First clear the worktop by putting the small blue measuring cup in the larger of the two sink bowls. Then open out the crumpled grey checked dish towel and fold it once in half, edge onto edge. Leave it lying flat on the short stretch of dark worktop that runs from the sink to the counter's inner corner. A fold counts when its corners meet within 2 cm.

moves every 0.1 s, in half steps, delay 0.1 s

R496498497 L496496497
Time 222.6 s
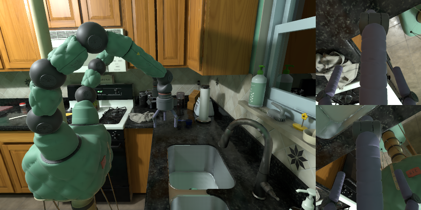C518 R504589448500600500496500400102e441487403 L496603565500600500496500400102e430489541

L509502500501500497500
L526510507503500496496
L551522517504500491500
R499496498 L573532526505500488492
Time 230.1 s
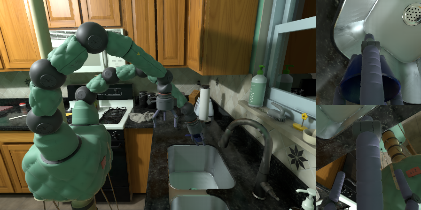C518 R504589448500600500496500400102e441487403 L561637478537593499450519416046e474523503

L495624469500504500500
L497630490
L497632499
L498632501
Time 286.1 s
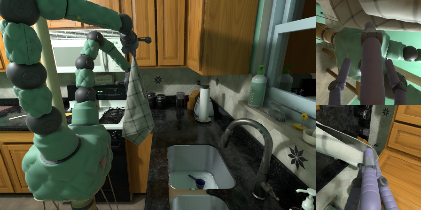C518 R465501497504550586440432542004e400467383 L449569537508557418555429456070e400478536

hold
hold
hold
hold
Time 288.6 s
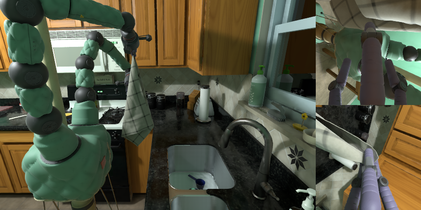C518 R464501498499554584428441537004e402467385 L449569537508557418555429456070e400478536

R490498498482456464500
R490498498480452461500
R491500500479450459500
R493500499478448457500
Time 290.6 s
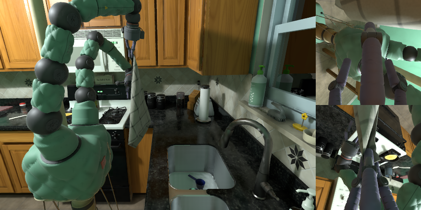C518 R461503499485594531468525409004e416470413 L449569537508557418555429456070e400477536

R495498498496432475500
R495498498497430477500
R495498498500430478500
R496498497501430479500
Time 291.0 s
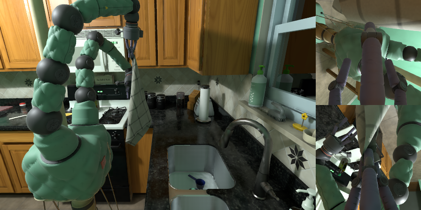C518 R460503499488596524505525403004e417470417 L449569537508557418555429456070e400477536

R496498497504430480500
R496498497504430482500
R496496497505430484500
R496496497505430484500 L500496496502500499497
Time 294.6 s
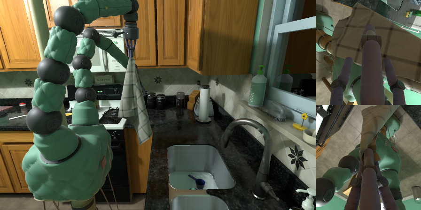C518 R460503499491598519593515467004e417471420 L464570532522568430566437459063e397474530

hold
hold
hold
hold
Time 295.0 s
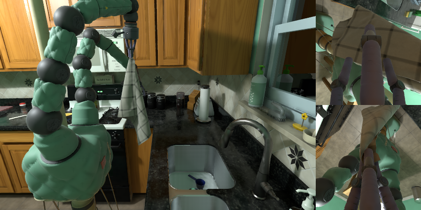C518 R460503499491598519593515467004e417471420 L464570532522568430566437459063e397474530

hold
hold
hold
hold
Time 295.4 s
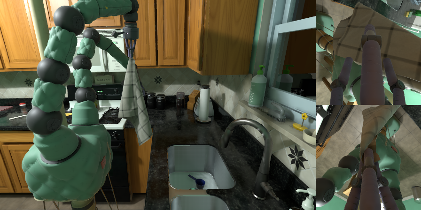C518 R460503499491598519593515467004e417471420 L464570532522568430566437459063e397474530

hold
hold
hold
hold
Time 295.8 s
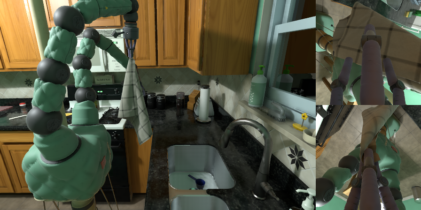C518 R460503499491598519593515467004e417471420 L464570532522568430566437459063e397474530

hold
hold
hold
hold
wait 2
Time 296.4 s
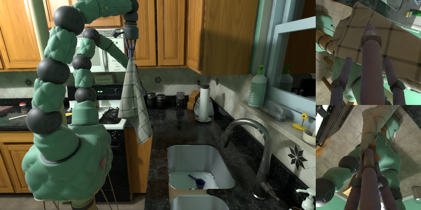C518 R460503499491598519593515467004e417471420 L464570532522568430566437459063e397474530

hold
hold
hold
hold
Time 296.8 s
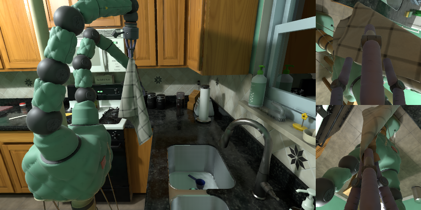C518 R460503499491598519593515467004e417471420 L464570532522568430566437459063e397474530

hold
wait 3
R496498497501496493500
R496498497503492487500
R496498496504488478500
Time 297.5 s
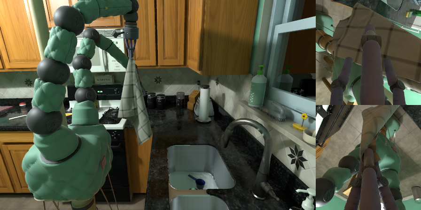C518 R460503499491598519593515467004e416471420 L464570532522568430566437459063e397474530

R496498496506486472500
R495498494509482464500 L498496496
R497500495509478460500
R497498495511474454500
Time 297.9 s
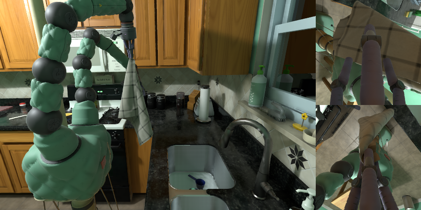C518 R460504499504598522597502475004e411468415 L464570532522568430566437459063e397474530

R497498495511472450500
R496498496511470447500
R496498496512470445500
R494498496512470445500
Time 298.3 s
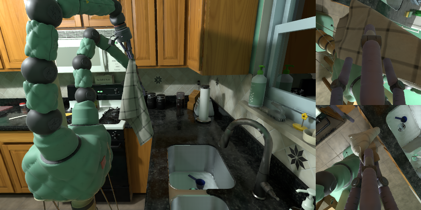C518 R460504498527592530596475490004e403466405 L465570531522568430566437459063e397474530

R496498496514470444500
R494498496512468445500
R494496496512470445500
R494496496512472449500
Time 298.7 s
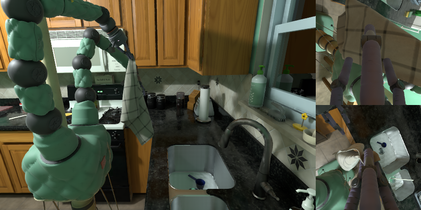C518 R460505498548577543584445503004e395466392 L464570531522568430566437459063e397474530

R494496496511474454500
R494496496509476460500
R492496497507480465500
R492496497507484470500e490500471
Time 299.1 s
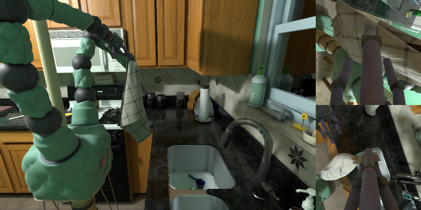C518 R460505498559558556564424511004e391467383 L465569531522568430566437459063e397474530

R492498497505486475500
R494498496504490482500
R496498497503492487500
hold
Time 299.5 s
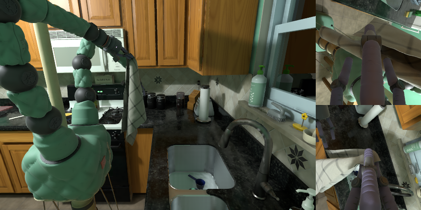C518 R459505498563547563550414514004e389467379 L465570531522568430566437459063e397474530

hold
hold
R496496497
hold
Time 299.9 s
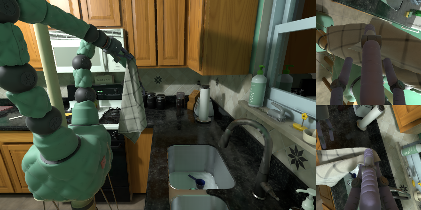C518 R459505498563544564547413514004e389468378 L465570531522568430566437459063e397474530

hold
R496496497502500499500
hold
hold
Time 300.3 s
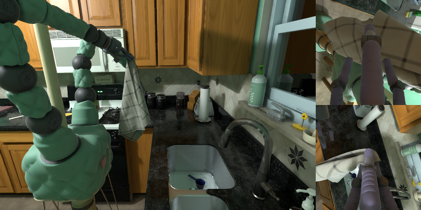C518 R459505498563544564547413514004e389468378 L465570531522568430566437459063e397474530

hold
hold
hold
hold
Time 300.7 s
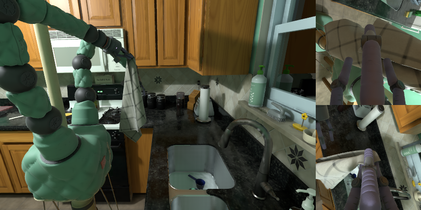C518 R459505498563544564547413513004e389468378 L465570531522568430566437459063e397474530

hold
hold
hold
hold
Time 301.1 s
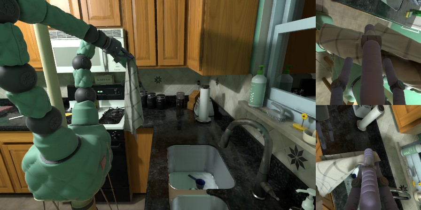C518 R459505498563544564547413513004e389468378 L465570531522568430566437459063e397474530

hold
hold
hold
hold
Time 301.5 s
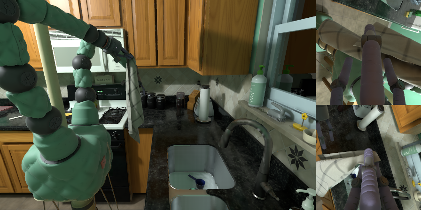C518 R459505498563544564547413513004e389468378 L465570531522568430566437459063e397474530

hold
hold
hold
hold
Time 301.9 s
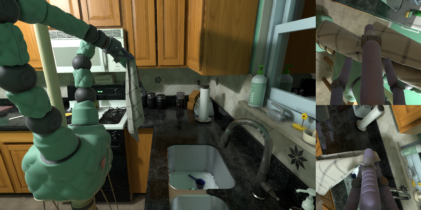C518 R459505498563544564547413513004e389468378 L465570531522568430566437459063e397474530

hold
hold
hold
hold
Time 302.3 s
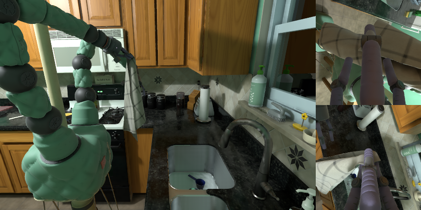C518 R459505498563544564547413513004e389468378 L465570531522568430566437459063e397474530

hold
hold
hold
hold
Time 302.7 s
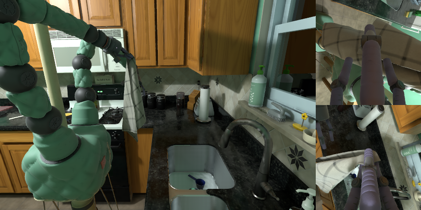C518 R459505498563544564547413513004e389468378 L465570531522568430566437459063e397474530

hold
hold
hold
hold
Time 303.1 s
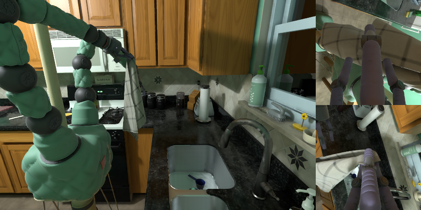C518 R459505498563544564547413513004e389468378 L465570531522568430566437459063e397474530

hold
hold
hold
hold
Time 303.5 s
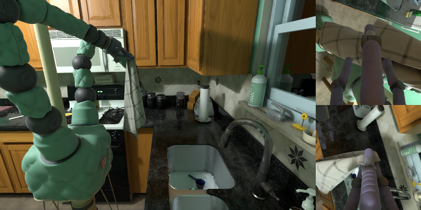C518 R459505498563544564547413513004e389468378 L465570531522568430566437459063e397474530

hold
hold
hold
hold
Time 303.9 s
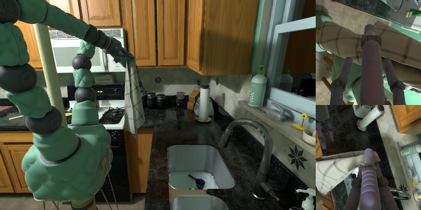C518 R459505498563544564547413513004e389468378 L465570531522568430566437459063e397474530

hold
hold
hold
hold
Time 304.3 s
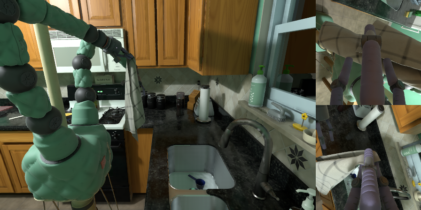C518 R459505498563544564547413513004e389468378 L465570531522568430566437459063e397474530

hold
hold
hold
hold
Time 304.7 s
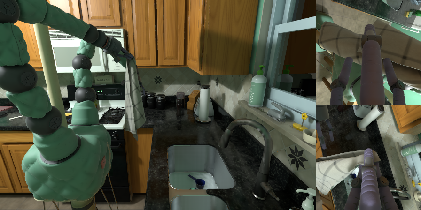C518 R459505498563544564547413513004e389468378 L465570531522568430566437459063e397474530

hold
hold
hold
hold
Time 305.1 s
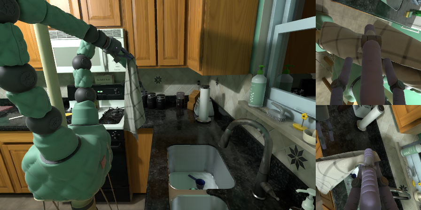C518 R459505498563544564547413513004e389468378 L465570531522568430566437459063e397474530

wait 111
R498496496503502501500
R498496496507502501500
R498496496512504501500
R496498497513504500500
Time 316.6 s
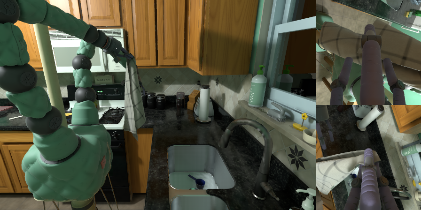C518 R459504498563543564548413512004e389468378 L465570531522568430566437459063e397474530

R496498497516506501500
R496498497519506502500
R496498496519506502500
R496498496519504502500
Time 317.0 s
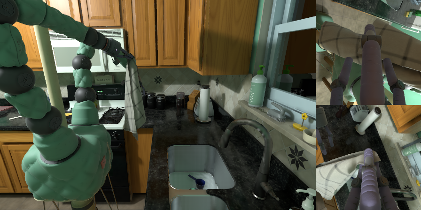C518 R459504498565538566548413503004e388469377 L465570531522568430566437459063e397474530

R496498496519504502500
R496498497517504503500
R496496497517504503500
R496496497514504502500
